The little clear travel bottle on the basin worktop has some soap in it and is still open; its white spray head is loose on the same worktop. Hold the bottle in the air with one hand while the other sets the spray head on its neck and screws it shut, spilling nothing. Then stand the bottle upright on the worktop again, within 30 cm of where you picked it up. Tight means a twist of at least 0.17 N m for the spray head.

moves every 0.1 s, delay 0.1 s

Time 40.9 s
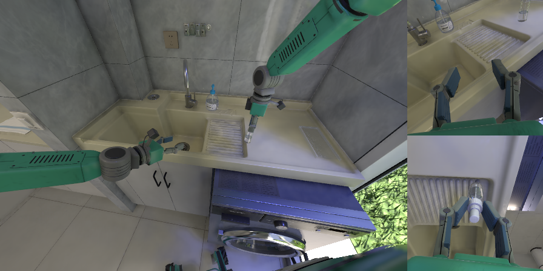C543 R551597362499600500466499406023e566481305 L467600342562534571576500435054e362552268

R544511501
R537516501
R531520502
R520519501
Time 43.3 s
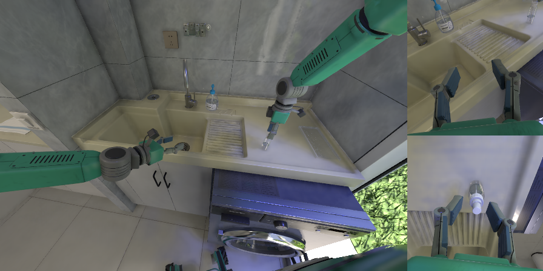C543 R573605363500600500466500406042e580486308 L467600342561534571576500435054e362552268

R498457490
R496458484
R495459479
R496465480
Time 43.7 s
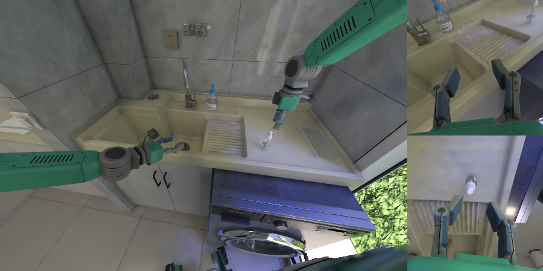C543 R572587359500600500466500406042e581476298 L467600342562534571576500435054e362552268

R497475484
R498485490
hold
hold
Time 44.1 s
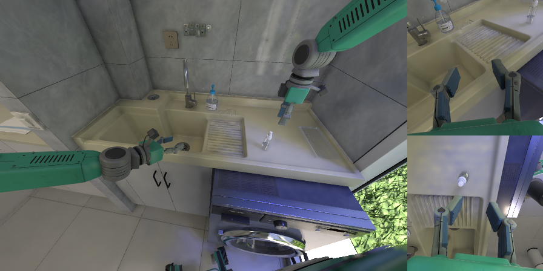C543 R571578353500600500466500406042e581468289 L467600343561534571576500435054e362552269

hold
hold
hold
hold
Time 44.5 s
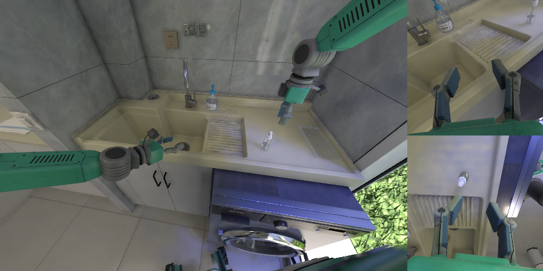C543 R571578353500600500466500406042e581468289 L467600343561534571576500435054e362552268

R499498499 L500498499
hold
hold
hold
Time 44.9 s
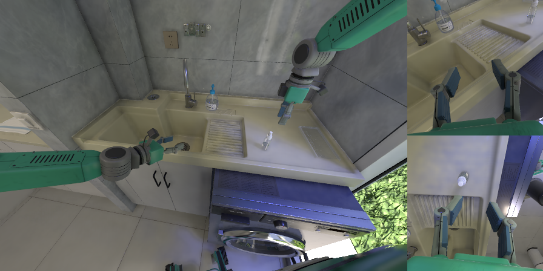C543 R571578353500600500466500406042e581468289 L467600343561534571576500435054e362552269

hold
hold
hold
hold
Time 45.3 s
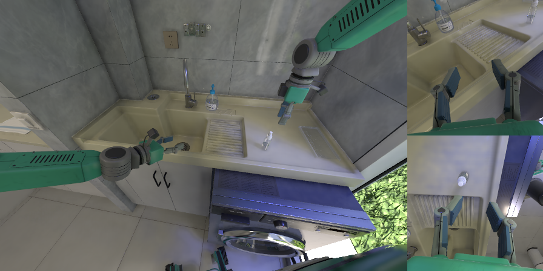C543 R571578353500600500466500406042e581468289 L467600343561534571576500435054e362552269

done
